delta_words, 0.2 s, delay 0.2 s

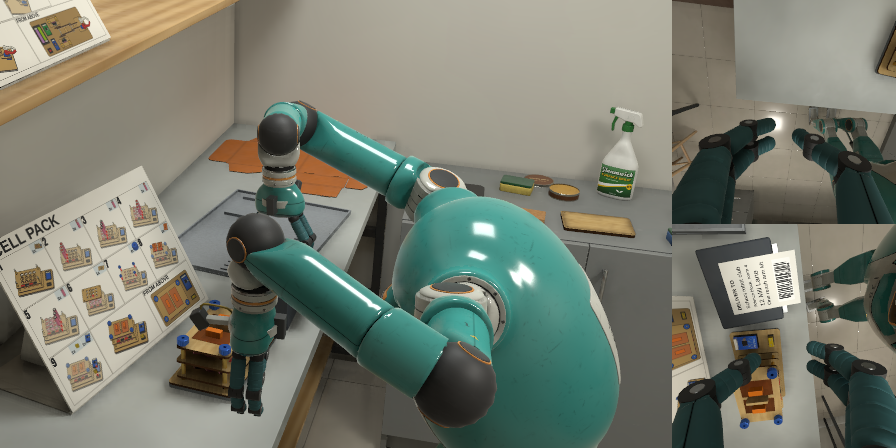R -62 688 1355, 5 100 -4, 95 -6 -31, 50, tips 0 -34 146, 12 32 147, -12 33 146. L -75 687 934, 0 100 0, 14 0 99, 17, tips 0 18 145, 12 -17 146, -12 -17 147. Base. Camera 858, 2 41 91, 100 -6 0

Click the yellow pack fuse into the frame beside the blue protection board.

R right 14 up 3 away 9 tipaway 0 open 1t500500500i500500500m500500500 L right 0 open 1t500500500i500500500m500501500
